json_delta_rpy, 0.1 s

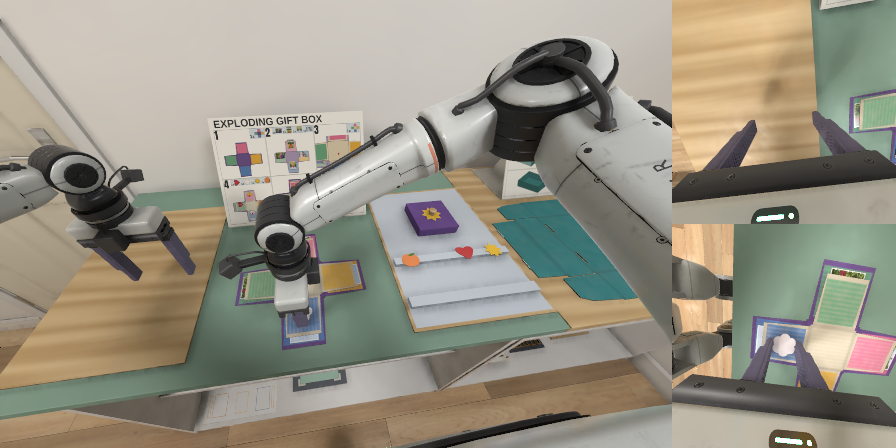R 379 19 29, 1 0 -100, 100 -4 1, 40. L 507 314 63, 0 0 -100, -4 -100 0, 104. Base. Head -10 45. Camera 150 -14 505, 70 -12 -71, -17 -98 0

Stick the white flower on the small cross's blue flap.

{"right": {"position": {"x": 0.0, "y": 0.0, "z": -3.8}, "grip": 0.27}}
